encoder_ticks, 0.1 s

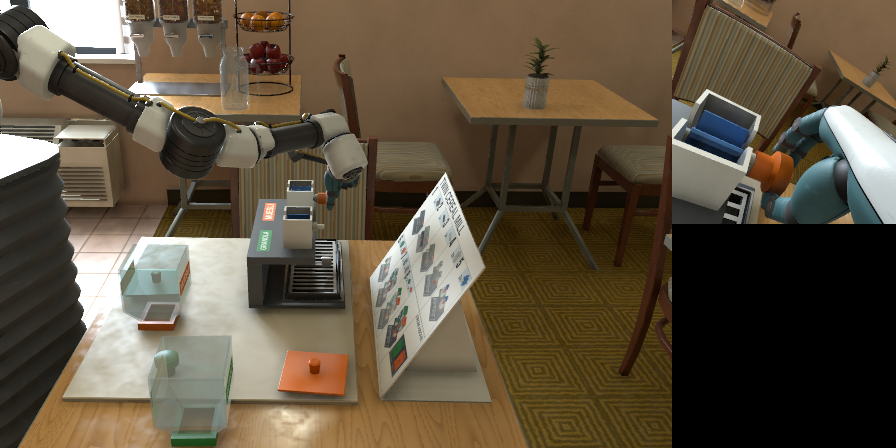R joints 14 60 59 105 -56 -56, 460 -587 932, 24 21 -95, 93 24 29, 33, tips 15 23 124, 24 73 126, 6 68 125, -10 43 56, -22 42 51. Torso joints 421. Base. Camera -857 -1081 1516, 85 31 -42, 35 -94 2
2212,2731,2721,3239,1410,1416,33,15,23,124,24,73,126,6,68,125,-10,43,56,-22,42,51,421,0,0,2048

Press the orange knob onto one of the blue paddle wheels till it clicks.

2198,2736,2734,3245,1419,1422,18,16,29,123,23,68,125,6,66,124,-10,43,57,-21,42,51,421,0,0,2048
